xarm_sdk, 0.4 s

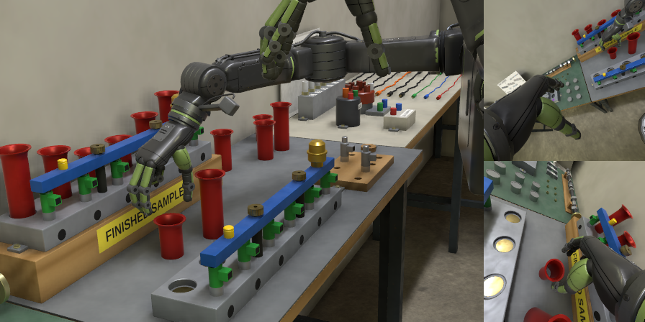R 598 89 106, -1 1 -100, 63 78 0, 70, tips 15 4 124, 24 90 125, 6 89 125, -10 40 66, -22 39 59. L 281 383 395, 0 0 -100, -100 0 0, 96, tips 15 12 123, 21 -106 124, 4 -106 125, -13 -107 122, -28 -104 102. Base. Camera 197 1100 519, 24 -92 -30, -97 -24 -4
right.set_servo_cartesian([598.5, 88.9, 105.7, -179.9, -0.6, 140.9])
right.set_gripper_position(619)
right.move_thumb(14.7, 4.5, 124.4)
right.move_index(23.8, 89.5, 125.1)
right.move_middle(6.4, 89.1, 125.2)
right.move_ring(-9.7, 40.0, 66.0)
right.move_little(-21.6, 38.9, 59.3)
left.set_servo_cartesian([281.2, 382.9, 395.3, 179.9, -0.1, -90.0])
left.set_gripper_position(850)
left.move_thumb(15.1, 12.0, 123.1)
left.move_index(21.1, -105.7, 124.2)
left.move_middle(4.0, -106.2, 125.3)
left.move_ring(-12.5, -106.9, 121.5)
left.move_little(-28.1, -104.4, 102.2)
base.move(0.0, 0.0, 0.0)

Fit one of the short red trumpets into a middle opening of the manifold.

right.set_servo_cartesian([598.2, 89.6, 94.2, -180.0, -0.5, 140.9])
right.set_gripper_position(615)
right.move_thumb(14.7, 4.3, 124.1)
right.move_index(23.7, 89.1, 124.9)
right.move_middle(6.4, 89.0, 125.0)
right.move_ring(-9.8, 39.9, 66.0)
right.move_little(-21.2, 38.9, 58.7)
left.set_servo_cartesian([281.6, 382.9, 395.2, 179.9, -0.1, -90.0])
base.move(0.0, 0.1, 0.0)
